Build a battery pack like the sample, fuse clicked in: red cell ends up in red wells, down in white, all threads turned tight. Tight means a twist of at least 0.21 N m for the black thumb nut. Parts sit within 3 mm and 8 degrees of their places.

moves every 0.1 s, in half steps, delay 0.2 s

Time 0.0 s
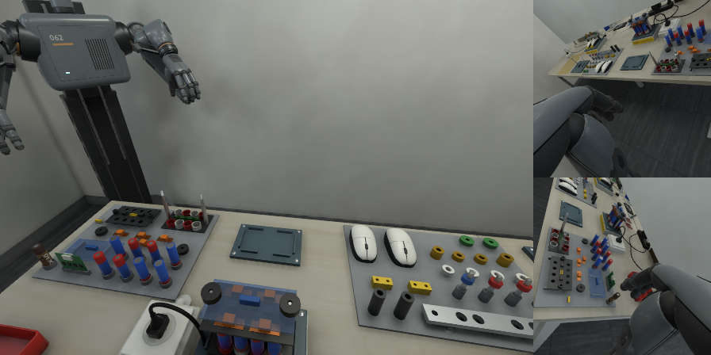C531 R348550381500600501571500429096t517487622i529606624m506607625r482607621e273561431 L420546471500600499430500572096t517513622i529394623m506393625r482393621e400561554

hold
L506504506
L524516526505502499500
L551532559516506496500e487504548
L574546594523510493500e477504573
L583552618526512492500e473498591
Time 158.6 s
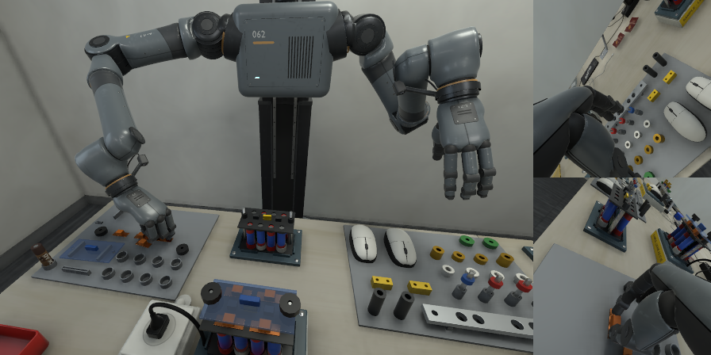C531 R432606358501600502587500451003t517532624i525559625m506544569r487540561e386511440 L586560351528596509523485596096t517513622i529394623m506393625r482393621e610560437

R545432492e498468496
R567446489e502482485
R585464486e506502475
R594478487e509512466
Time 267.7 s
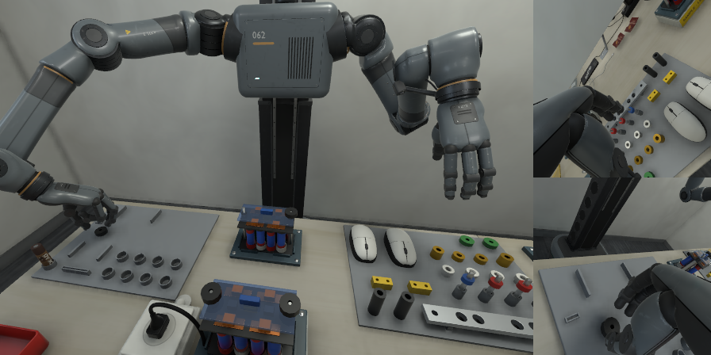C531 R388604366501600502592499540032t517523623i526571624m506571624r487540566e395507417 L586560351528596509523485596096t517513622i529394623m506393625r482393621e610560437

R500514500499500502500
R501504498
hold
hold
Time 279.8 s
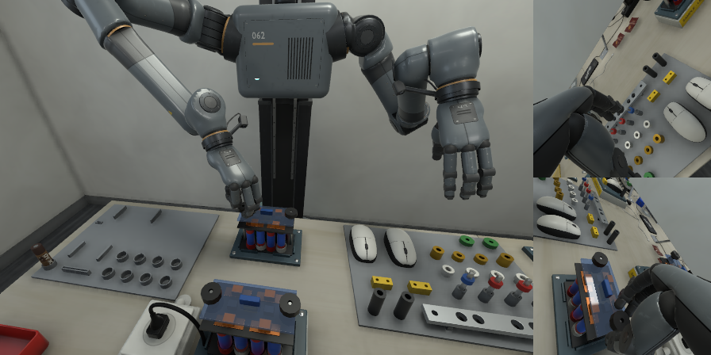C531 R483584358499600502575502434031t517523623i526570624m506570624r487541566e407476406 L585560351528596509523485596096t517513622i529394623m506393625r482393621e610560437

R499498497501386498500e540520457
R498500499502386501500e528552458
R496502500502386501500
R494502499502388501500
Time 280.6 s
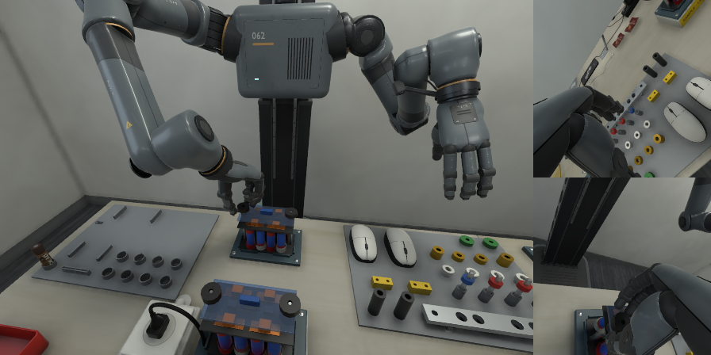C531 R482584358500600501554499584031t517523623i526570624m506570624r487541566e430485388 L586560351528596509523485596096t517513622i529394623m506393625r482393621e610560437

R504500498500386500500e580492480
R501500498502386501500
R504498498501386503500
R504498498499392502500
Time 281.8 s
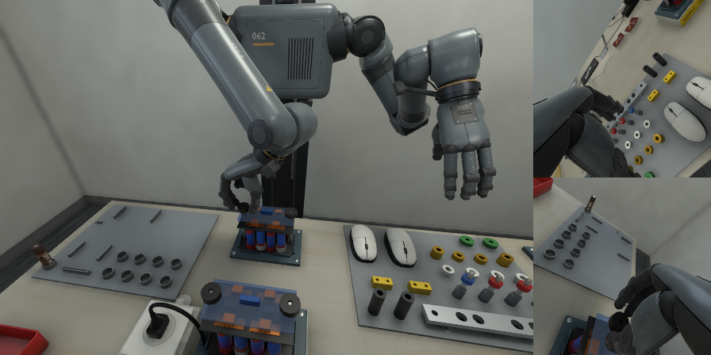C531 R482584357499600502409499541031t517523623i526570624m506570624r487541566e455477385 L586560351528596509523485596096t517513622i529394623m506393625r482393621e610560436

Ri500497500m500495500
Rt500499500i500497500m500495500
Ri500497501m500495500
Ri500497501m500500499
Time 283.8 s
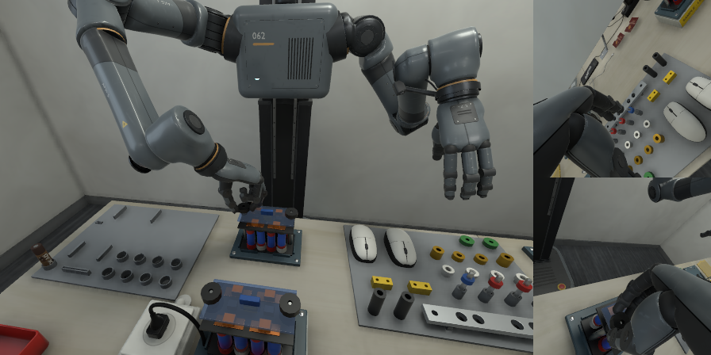C531 R483584358499600502597500523019t517527623i525562624m506564625r487541559e410483401 L586560351527596509523485596096t517513622i529394623m506393625r482393621e610560437

R501500498498612499500r500501499
R501500498498612499500e522450499
R501498498498612499500e526470488
R499500497497612501500e509518485
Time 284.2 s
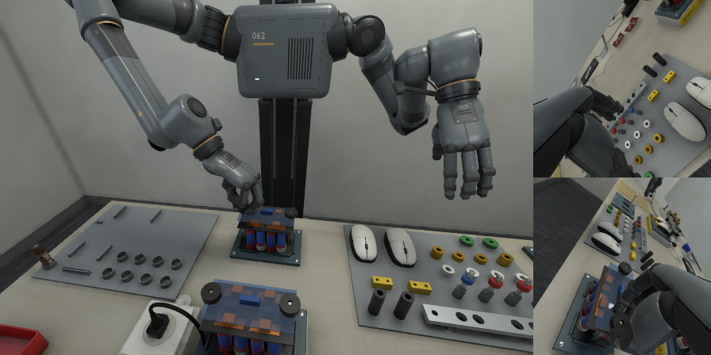C531 R483584358500600502581501441019t517527623i525562624m506564625r487542557e409473405 L586560351528596509523485596096t517513622i529394623m506393625r482393621e610560437

R497500498498614503500e494562480
R495502501501614503500
R495502501501612503500
R497500501501612503500e566534444
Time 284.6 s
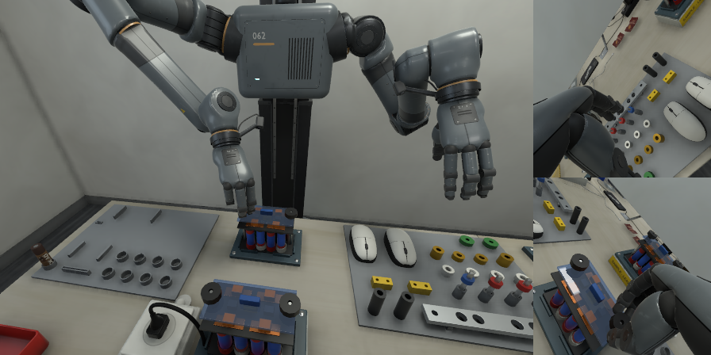C531 R483584358501600502507502400019t517527623i525562624m506563625r486542557e412482400 L586560351527596509523485596096t517513622i529394623m506393625r482393621e610560437

R497500501499608502500
R497500501498600503500e559534461
R496500502501572503500
R498500503501532503500
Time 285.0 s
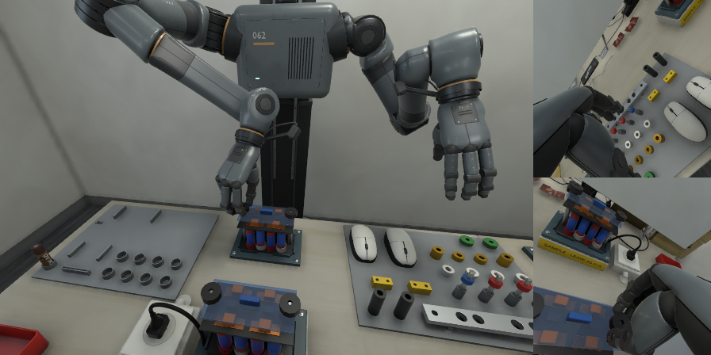C531 R483584357501600501431501427019t517527623i525562624m506563625r486542557e425490390 L586561351527596509522485596096t517513622i529394623m506393625r482393621e610560437

R498500503500508500500t501514496i499493498m500494497r500501500
R498500503500500500500t501515496m500493497
Rt502516496i499492498m500492497
R497500501t501508498i500496499m500496499
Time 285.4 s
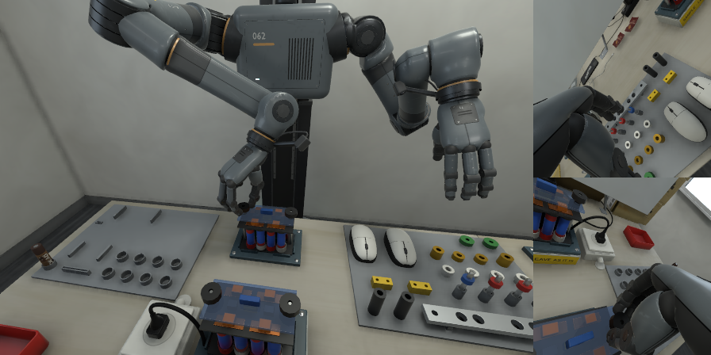C531 R483584357500600501416501446020t517527623i525562624m506563625r486543557e427491388 L586560351528596509523485596096t517513622i529394623m506393625r482393621e610560437

Rt499500500i500499500m500500501r500499500
Rt500499500i500501500m500501500
Rt500499500i500502500m500502500
Rt500498500i500502500m500502500
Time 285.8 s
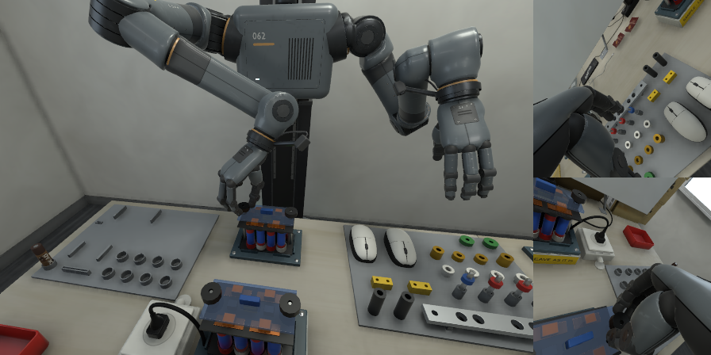C531 R483584357500600501416500446022t517525624i525563625m506564625r486543557e427491388 L586560351528596509523485596096t517513622i529394623m506393625r482393621e610560437

Rt500498500i500503500m500503500
Rt499496500i501507500m500506500r500499504
Rt499497500r500499505
Rt499500500i500504500r500500506
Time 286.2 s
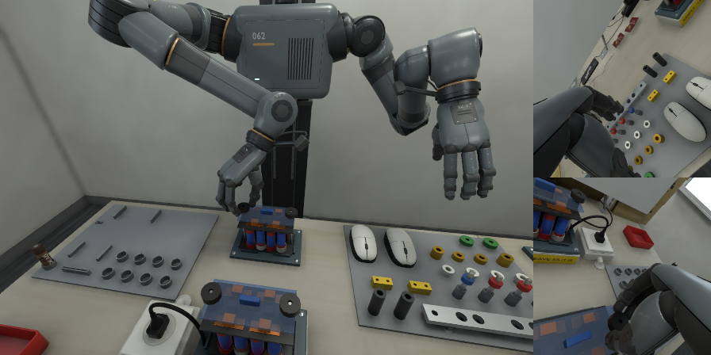C531 R482584357500600501416500445028t517523624i525567625m506568625r487542557e427491389 L586560351528596509523485596096t517513622i529394623m506393625r482393621e610560436

Rr500499506
Rt500502500r500499505
hold
hold
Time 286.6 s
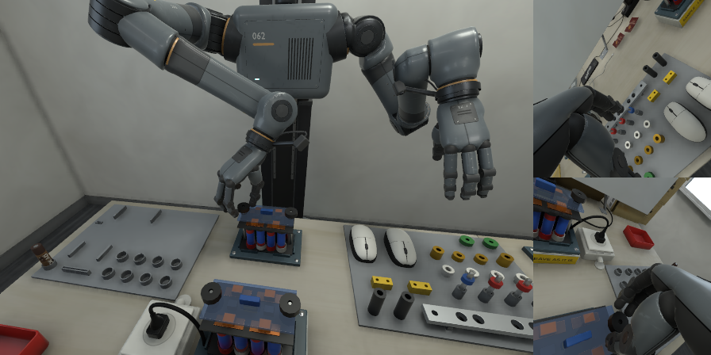C531 R482584357500600501416500445032t517522624i526571625m506571625r487541565e427491389 L586560351528596509523485596096t517513622i529394623m506393625r482393621e610560436

R500498500r500500501
R503498499500488500500
R502498501500468500500
R499500502501440498500e470474519
R500500500501410498500
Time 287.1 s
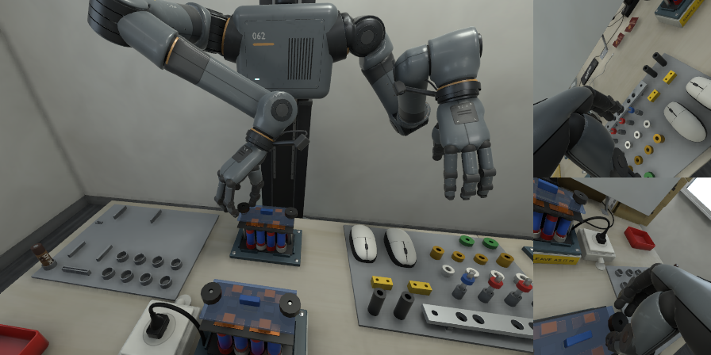C531 R483584357499600501420500440032t517523624i526571625m506571625r487540567e425490389 L586560351527596509523485596096t517513622i529394623m506393625r482393621e610560437

R500500500500392500500e437468546
R499500502500386500500
R501498503501386498500e432474562
R500500504501386498500
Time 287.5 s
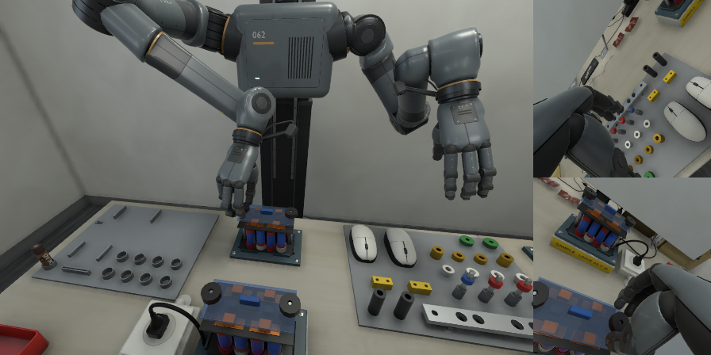C531 R483584357499600502477502403032t517523624i526571625m506571625r487540567e413483398 L586561351527596509523485596096t517513622i529394623m506393625r482393621e610560437

R499500502501386498500e457488549
R497500501501386498500
R498498499499386497500
R501498498499386497500e545460471
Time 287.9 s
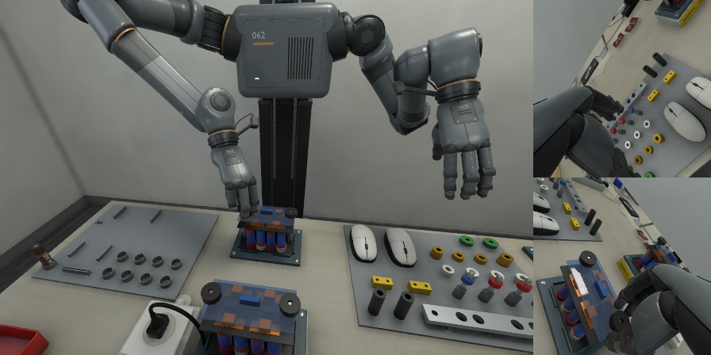C531 R483584358499600502559503419032t517523624i526571625m506571625r487540567e405479407 L586560351528596509523485596096t517513622i529394623m506393625r482393621e610560437

R501498498501386498500
R498498499503386499500e546512455
R498498499503386499500e528550458
R493502500502386501500e531564456
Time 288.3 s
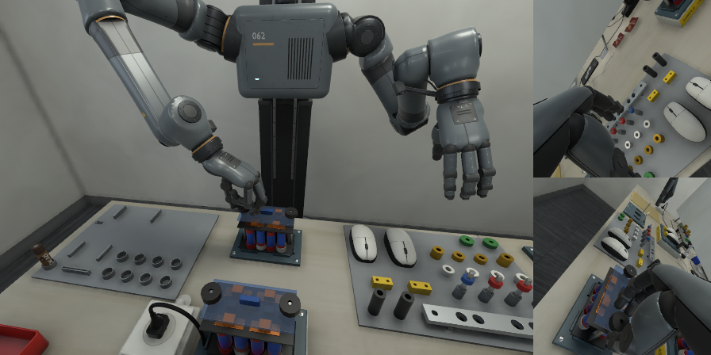C531 R483584358500600501600500492032t517523624i526571625m506571625r487540567e415475400 L586560351528596509523485596096t517513622i529394623m506393625r482393621e610560437

R494502499502386501500
R499500497502386501500
R504498498502386501500
R504498498501386503500
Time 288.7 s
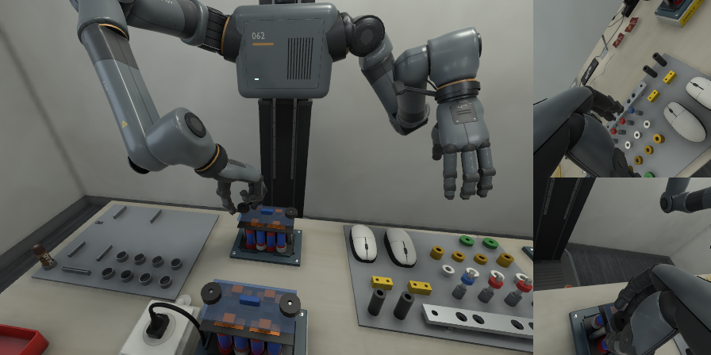C531 R481584358500600501571499571032t517523624i526571625m506571625r487540567e425485390 L585560351528596509523485596096t517513622i529394623m506393625r482393621e610560437

R501498498499386502500
R501498498500386500500
R504498498502386501500e575482487
R504498498501386503500
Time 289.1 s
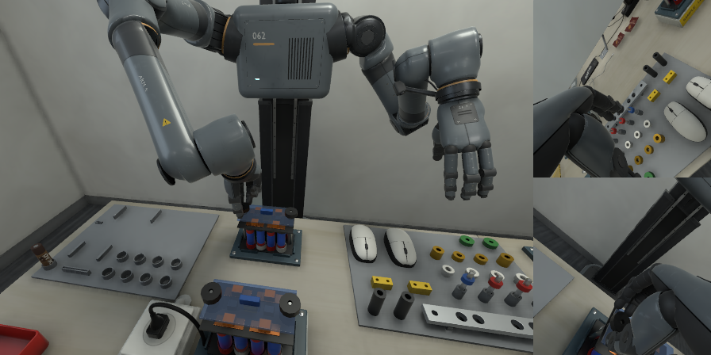C531 R481584358500600501492499600032t517523624i526571625m506571625r487540567e442486384 L586560351528596509523485596096t517513622i529394623m506393625r482393621e610560437

R504498498499392502500
R503500499500400500500
R502500501500426500500
R502500501500466500500
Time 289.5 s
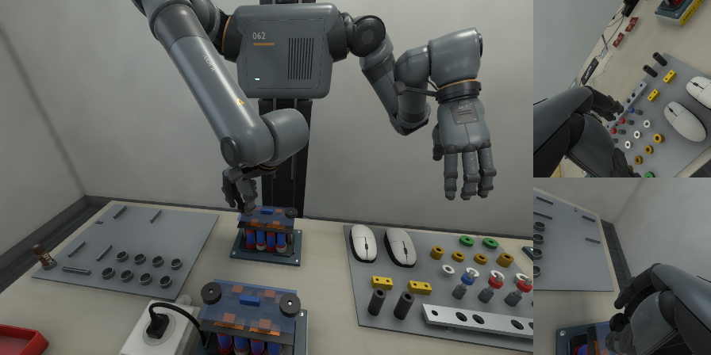C531 R482584357500600502421499562032t517523624i526571625m506571625r487540567e452480384 L586561351528596509523485596096t517513622i529394623m506393625r482393621e610560437

hold
R501500498
hold
R500498500499500502500t500505500i499494500m500494500
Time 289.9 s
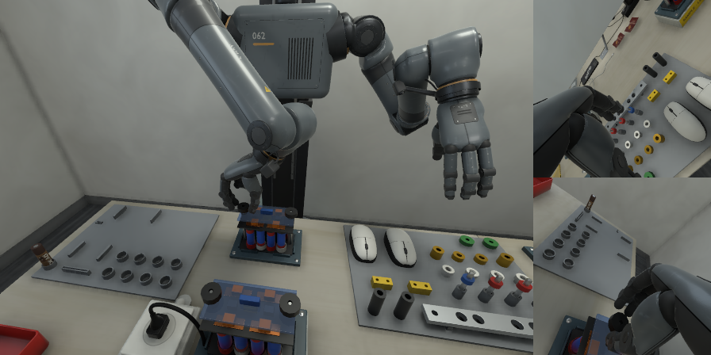C531 R482584357499600502409499541032t517523624i526571625m506571625r487540567e453478385 L586560351528596509523485596096t517513622i529394623m506393625r482393621e610560437

R502500501
Rt500505500i499494500m500494500
Rt500499500i499494500m500494500
R499500502i499494500m500498500
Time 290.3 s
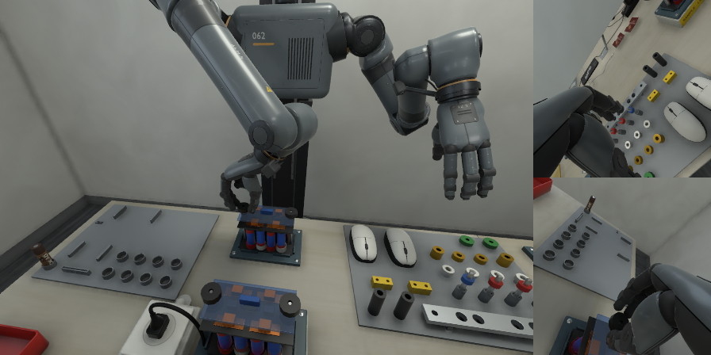C531 R482584357499600502409498541024t517526624i525566625m506566625r487540567e454478384 L586560351528596509523485596096t517513622i529394623m506393625r482393621e610560437

Rt500505499i500497499m500497498
R500500500500512500500t501513497i500496498m500496497r500500497
R502500501500532500500t501517496i500495498m500494497
R500500500498560499500t501513497i500495498m500495498r500500497e487522494
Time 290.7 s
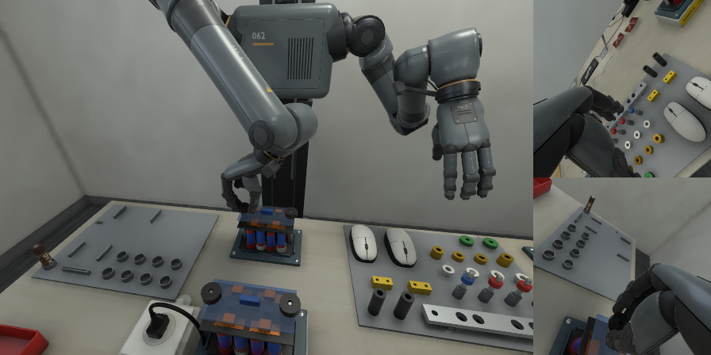C531 R482584357499600501409498542022t517525624i525563625m506564625r487540567e454478384 L586560351528596509523485596096t517513622i529394623m506393625r482393621e610560437

R499500502498590499500i500494498m500494498r500500497
R498500503498608499500t502512497i499493498r500500497
R499500502501612498500t502514497m500493498r500500497e446524505
R499500502501612498500t502516496i499492498m500492498r500500497
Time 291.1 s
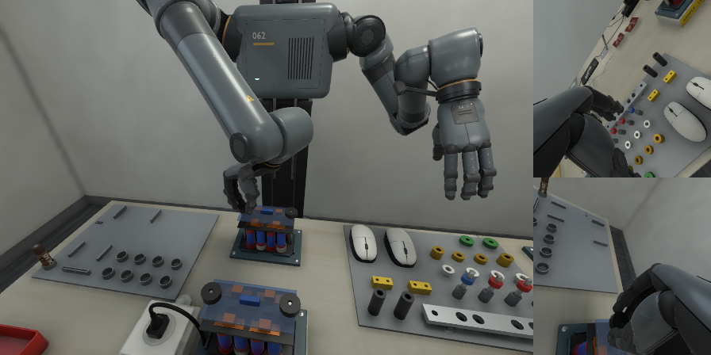C531 R482584358499600501444499583020t516528623i525563625m506564625r487540563e447484384 L586560351527596509523485596096t517513622i529394623m506393625r482393621e610560437

R501500503498614499500m500492497
R501502503498614499500r500501497
R499502502499612497500
R500500500498612499500e419484542
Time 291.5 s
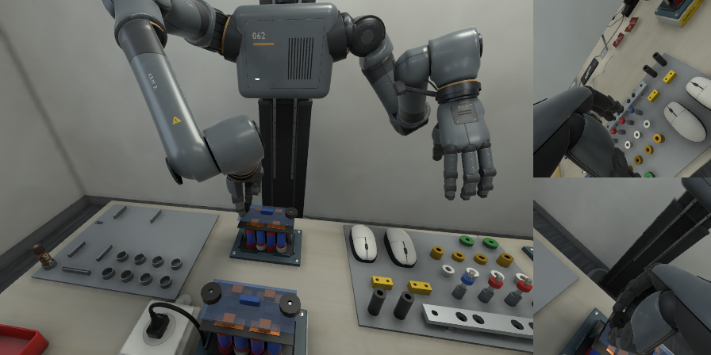C531 R482584358499600501526499597020t516528624i525563625m506564625r487541559e432486387 L586560351527596509523485596096t517513622i529394623m506393625r482393621e610560437

R502500501498614499500t503516495r500501499
R502500501498614499500
R501500503498612499500
R500500500498612499500
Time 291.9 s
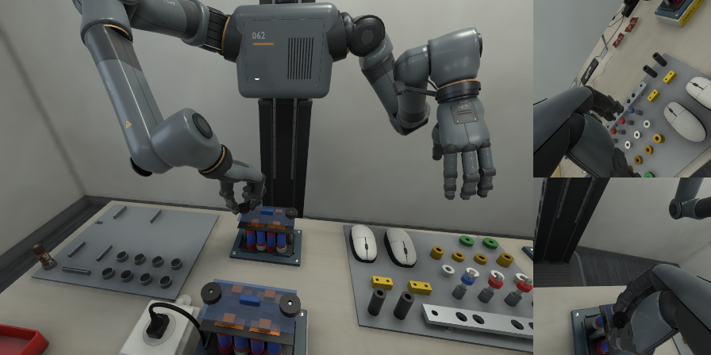C531 R482584358499600501590501543019t516528623i525563625m506564625r487542557e415483397 L586560351527596509523485596096t517513622i529394623m506393625r482393621e610560437

R500500500498612499500
R502500501498614499500
R503500499497612501500e514462504
R502500497497612501500e511488493
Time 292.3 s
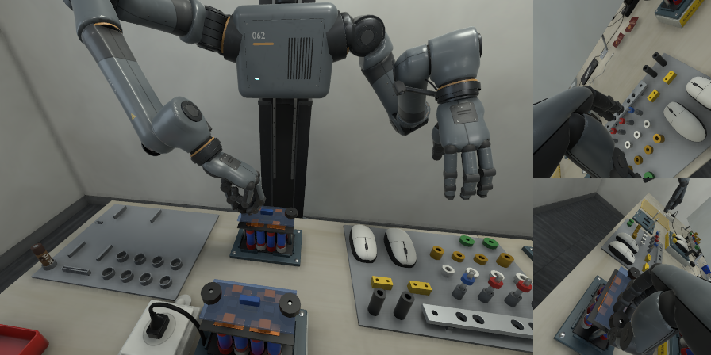C531 R483584358499600502591501460019t517528623i525563625m506564625r487542557e408476405 L586560351528596509523485596096t517513622i529394623m506393625r482393621e610560437

R499500497497614501500e495534490
R497502501498614503500e501560475
R496502502501612503500
R497502501499612502500e557532444
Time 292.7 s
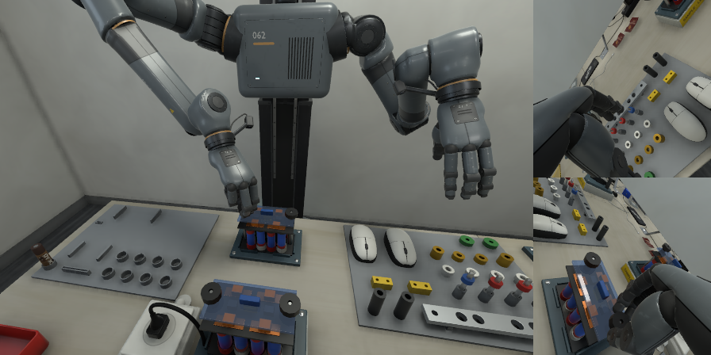C531 R483584358501600502528502404019t517528623i525563625m506564624r487542557e409480403 L586560351527596509523485596096t517513622i529394623m506393625r482393621e610560437

R498500499498612503500
R497500501498608503500e565532450
R497500501499600502500
R497500501499572502500
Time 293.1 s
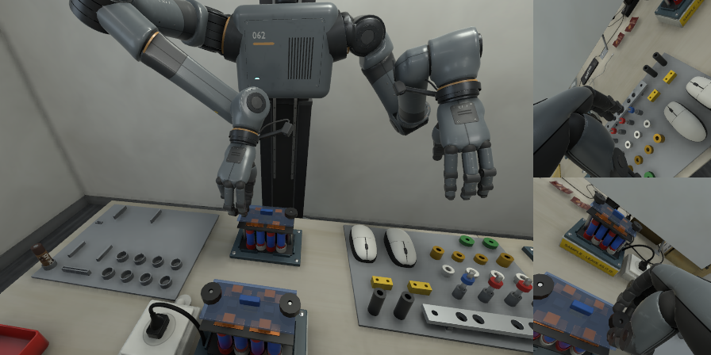C531 R483584357500600501447501415019t517528623i525563625m506564624r487542557e422488391 L586561351527596509522485596096t517513622i529394623m506393625r482393621e610560437

R497500501502532501500
R497500501502508501500
hold
hold
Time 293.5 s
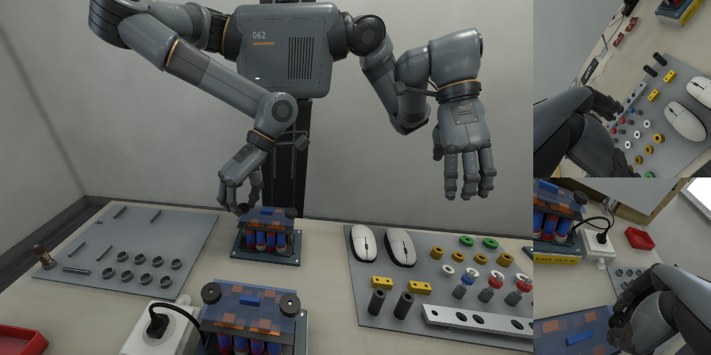C531 R483584357500600502416501445019t517528623i525563625m506564624r487542557e427492388 L586561351528596509523485596096t517513622i529394623m506393625r482393621e610560437

Rt500508498i500496499m500497499
Rt499500500i500500501m500499500
Rt500499500i500501500m500501500
Rt500499500i500502500m500502500
Rt500499500i500502500m500503500
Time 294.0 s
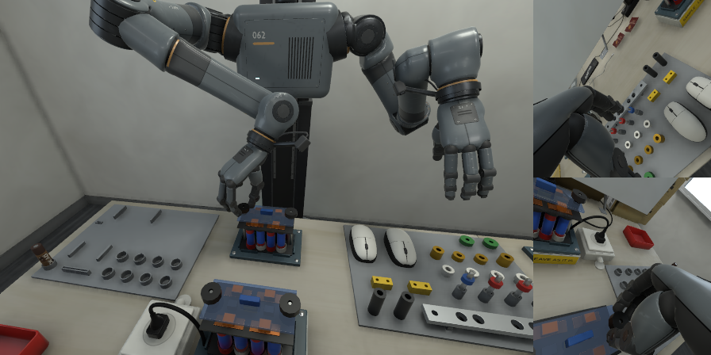C531 R483584357499600501416500446022t517526624i525564626m506564625r487542557e427492388 L586560351527596509523485596096t517513622i529394623m506393625r482393621e610560437

R499500502t500498500i500503500m500503500
Rt500496500i501506500m500505500r500499504
Ri500505499r500498506
Rt500499500i500503499r500498506
